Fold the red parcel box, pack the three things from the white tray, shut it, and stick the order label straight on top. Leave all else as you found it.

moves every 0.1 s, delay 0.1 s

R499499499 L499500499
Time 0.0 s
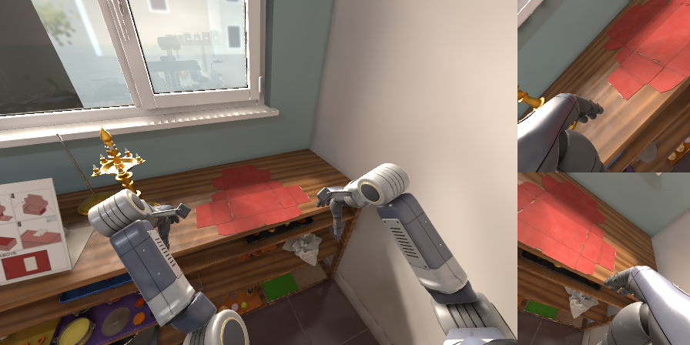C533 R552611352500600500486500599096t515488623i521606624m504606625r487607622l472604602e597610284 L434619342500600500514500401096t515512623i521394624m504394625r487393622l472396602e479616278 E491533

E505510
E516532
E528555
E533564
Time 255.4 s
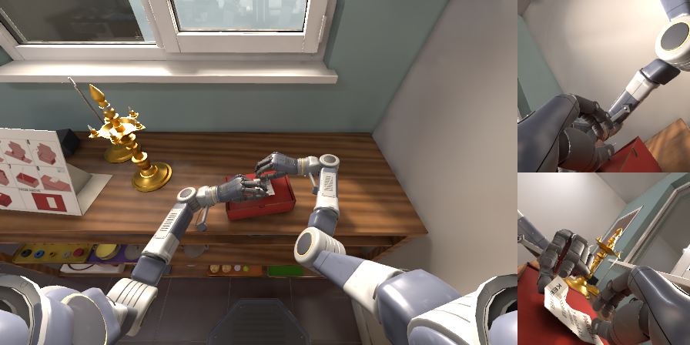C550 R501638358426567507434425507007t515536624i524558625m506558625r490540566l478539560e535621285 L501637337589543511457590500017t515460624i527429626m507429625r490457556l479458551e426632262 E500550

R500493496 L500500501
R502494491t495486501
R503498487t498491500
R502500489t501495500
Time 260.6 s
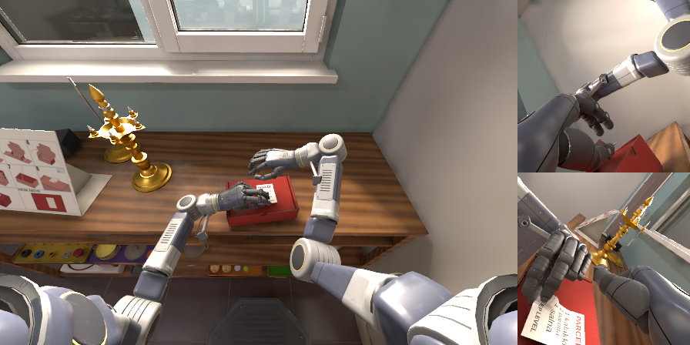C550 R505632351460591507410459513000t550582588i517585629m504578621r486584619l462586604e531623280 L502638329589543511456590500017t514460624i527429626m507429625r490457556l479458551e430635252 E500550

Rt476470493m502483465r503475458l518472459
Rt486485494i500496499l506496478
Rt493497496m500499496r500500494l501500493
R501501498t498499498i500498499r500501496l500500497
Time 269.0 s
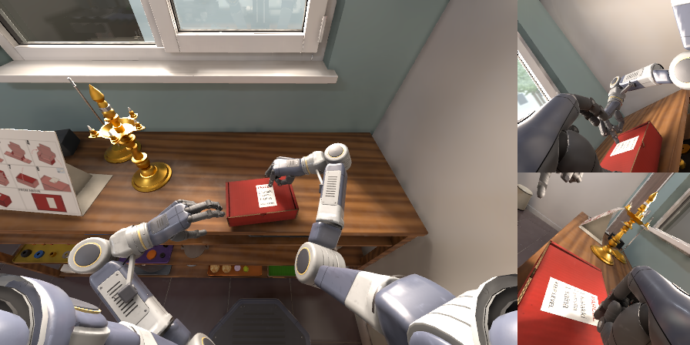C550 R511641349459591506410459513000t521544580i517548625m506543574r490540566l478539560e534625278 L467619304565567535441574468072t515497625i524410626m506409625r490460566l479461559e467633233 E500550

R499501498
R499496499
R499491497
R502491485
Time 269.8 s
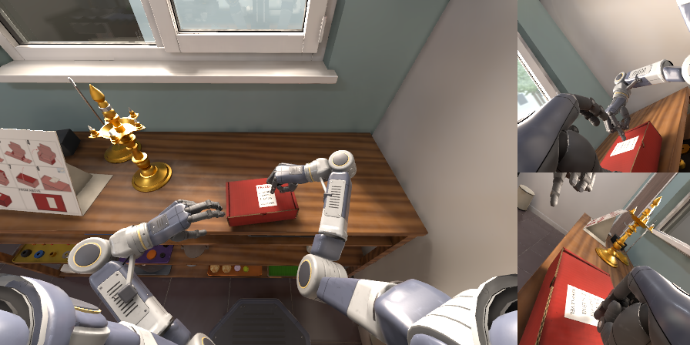C550 R512641342460591506410459513000t521544580i517548625m506543574r490540566l478539560e535629272 L467619304565567536441574468072t515497625i524410626m506409625r490460566l479461559e467633234 E500550

R500502500
R500495500
R500490497
R502491485e497503492
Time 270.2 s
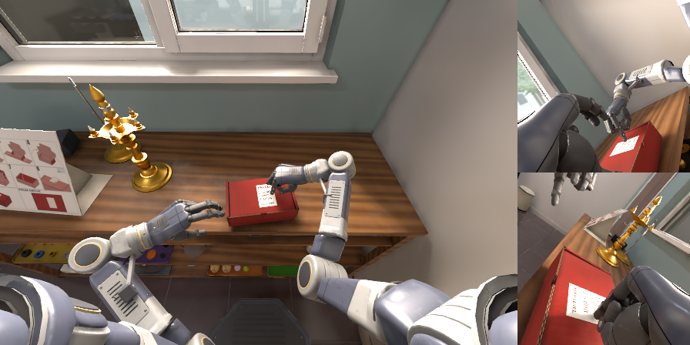C550 R512639342460591506410459513000t521544580i518548625m506543574r490540566l478539560e535629271 L467619304565567535441574468072t515497625i524410626m506409625r490460566l479461559e467633233 E500550

R504498474
R503505480
R501510492
R500507499
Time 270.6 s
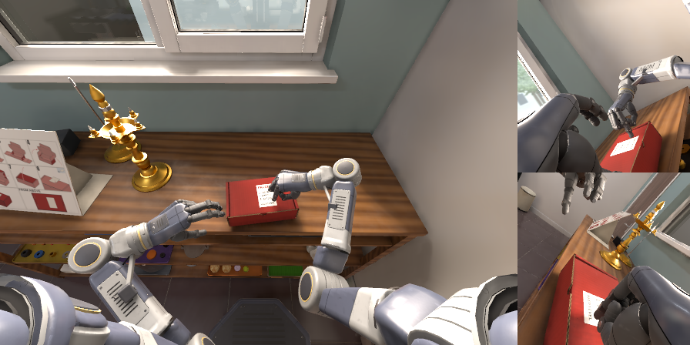C550 R513640335460591506410459513000t521544580i518548625m506543574r490540566l478539560e535631266 L467619304565567536441574468072t515497625i524410626m506409625r490460566l479461559e467633234 E500550

hold
R500494500
R500489499
R500491499
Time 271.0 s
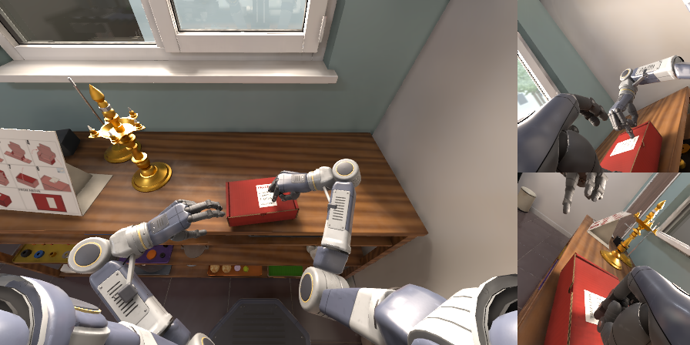C550 R513639335460591506410459513000t521544580i518548625m506543574r490540566l478539560e536631265 L467619304565567535441574468072t515497625i524410626m506409625r490460566l479461559e467633234 E500550

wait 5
L500499499
hold
hold
hold
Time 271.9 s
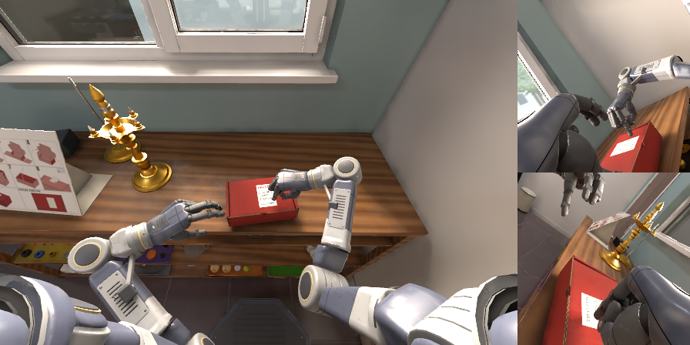C550 R513638335460591506410459513000t521544580i518548625m506543574r490540566l478539560e535631266 L467619304565567535441574468072t515497625i524410626m506409625r490460566l479461559e467633234 E500550

R510483496500503501500
R522469493501505501500e509500506
R533472490501508502500e519504500 L500499498
R541480488501512504500e524507492
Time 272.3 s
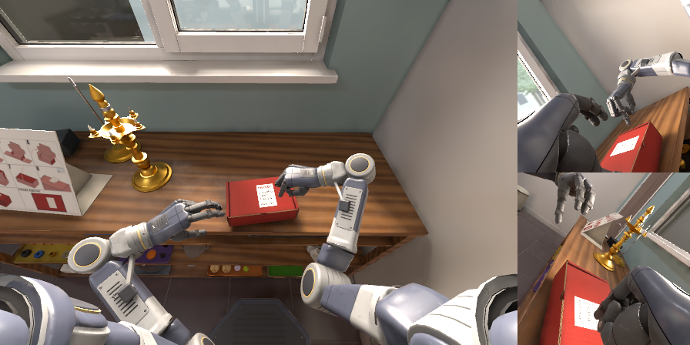C550 R519630333459591509411458517000t521544580i518548625m506543574r490540566l478539560e537631267 L467619304565567535441574468072t515497625i524410626m506409625r490460566l479461559e468633234 E500550

R543483488501513504500e525506489
R543484488501513504500e523505491 L500500499
R543484488501513504500e521504492
R539485489501512504500e519502494
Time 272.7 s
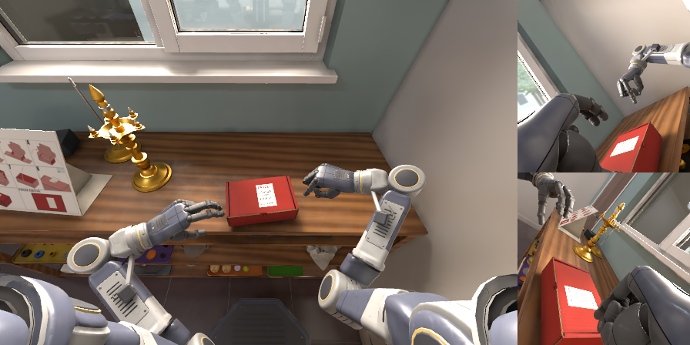C550 R541621328456587521420452536000t521544580i518548625m506543574r490540566l478539560e550634262 L467619304565567535441574468072t515497625i524410626m506409625r490460566l479461559e467633234 E500550

R523491493500507502500e511500497
R507498497
hold
hold
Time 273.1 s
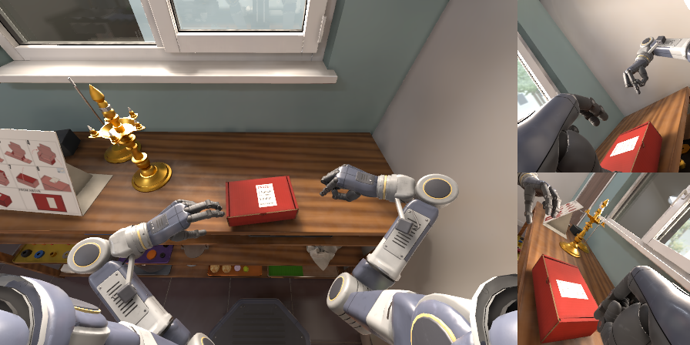C550 R547619326456587524424450541000t521544580i518548625m506543574r490540566l478539560e552634261 L467619304565567535441574468072t515497625i524410626m506409625r490460566l479461559e467633234 E500550

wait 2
Rt500500502i499503501m500500501
Rt499498518i499517504m499501512r500499505l500500501
Rt497481538i500537504m498512533r499501525l501498514
Rt495458539i502545500m498540546r498527550l499510538
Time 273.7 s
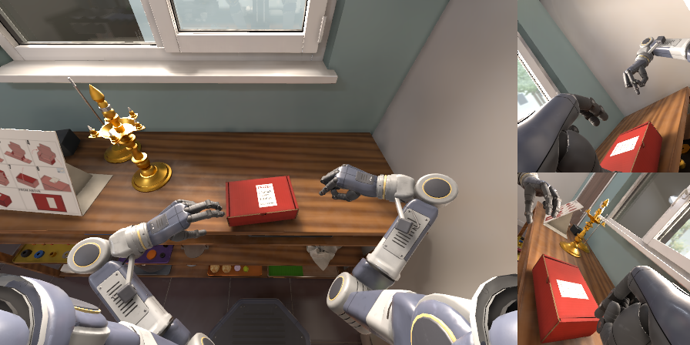C550 R547619326456587524423450541000t521544586i517554626m506543578r490540567l478539560e552634261 L467619304565567535441574468072t515497625i524410626m506409625r490460566l479461559e467633234 E500550

Rt496449522i505538496m499558535r498555548l495543545
Rm500541516r499562525l494564524
Rt499484498i502509497m500522501r500533505l497548503
Rt499494498m500510499r500516498l499525493
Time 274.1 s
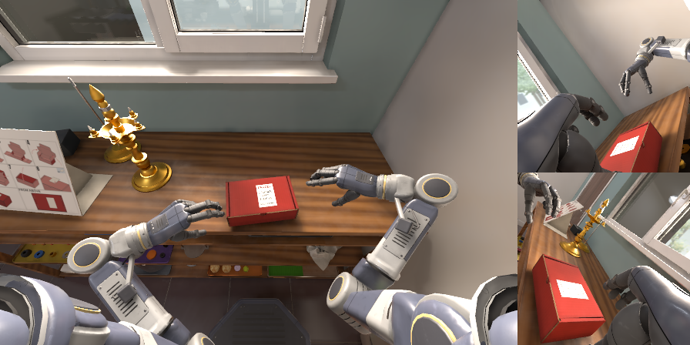C550 R547619326456587524423450541090t516494625i521602625m504596626r488590624l473579609e552634261 L467619304565567535441574468072t515497625i524410626m506409625r490460566l479461559e467633234 E500550

Rr500507498
hold
Rt500499500
hold
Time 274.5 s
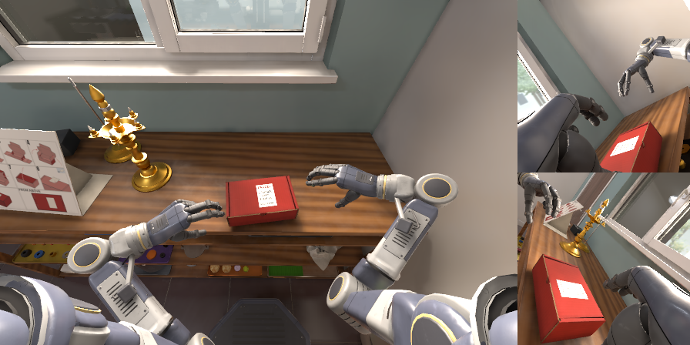C550 R547619326456587524423450541096t515488623i521601626m504606625r488606622l472604602e552634261 L467619304565567535441574468072t515497625i524410626m506409625r490460566l479461559e467633234 E500550

hold
hold
hold
hold
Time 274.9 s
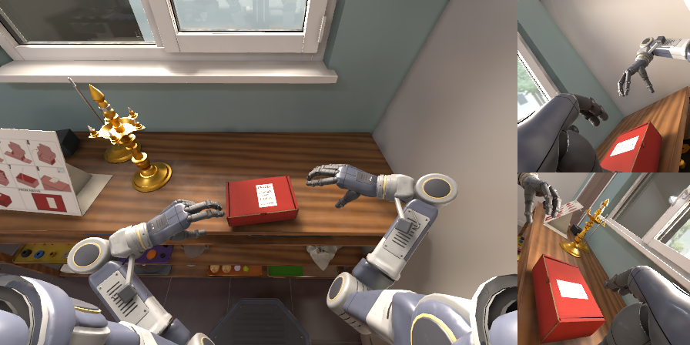C550 R547619326456587524423450541096t515488623i521601626m504606625r488607621l472604602e552634261 L467619304565567535441574468072t515497625i524410626m506409625r490460566l479461559e467633234 E500550

hold
hold
hold
hold
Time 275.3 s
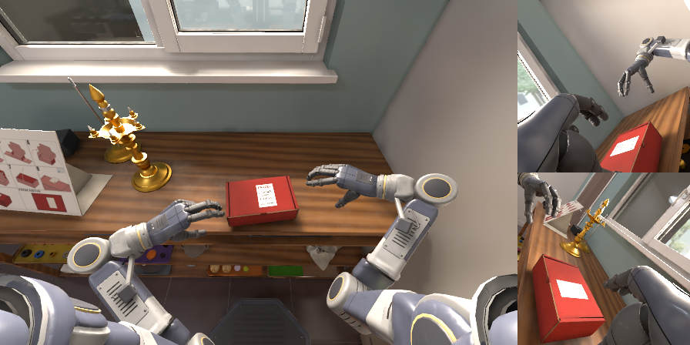C550 R547619326456587524423450541096t515488623i521601626m504606625r488607621l472604602e552634261 L467619304565567535441574468072t515497625i524410626m506409625r490460566l479461559e467633234 E500550

hold
hold
hold
hold
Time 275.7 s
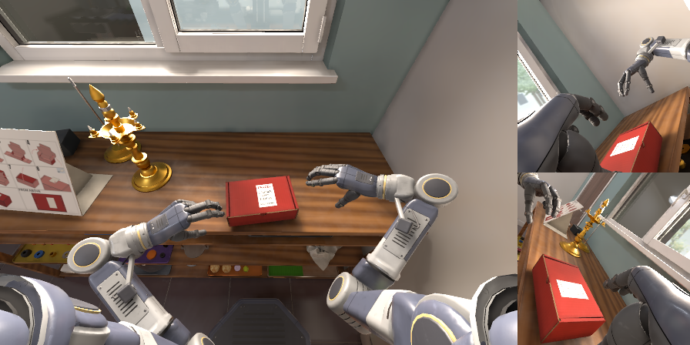C550 R547619326456587524423450541096t515488623i521601626m504606625r488607621l472604602e552634261 L467619304565567535441574468072t515497625i524410626m506409625r490460566l479461559e467633234 E500550

done
